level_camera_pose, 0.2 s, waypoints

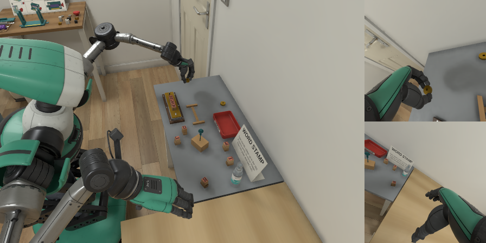R -53 539 242, 0 100 0, 100 0 10, 96, tips 15 -12 123, 21 106 124, 4 106 125, -13 107 122, -28 104 102. L 16 684 958, 2 100 0, -61 1 -79, 18, tips 15 -30 124, 24 -63 125, 6 -63 125, -10 -41 57, -22 -41 52. Camera 765, -1 72 69, 100 1 0
R487635311500600500600500510096t500500500i500500500m500500500r500500500l500500500 L504671489502600500439501421018t500500500i500500500m500500500r500500500l500500500

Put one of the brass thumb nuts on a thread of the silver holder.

R486635310500600500600500510096 L492671483501600500446500416004t501487496i499506498m500507497r500499499l500499499
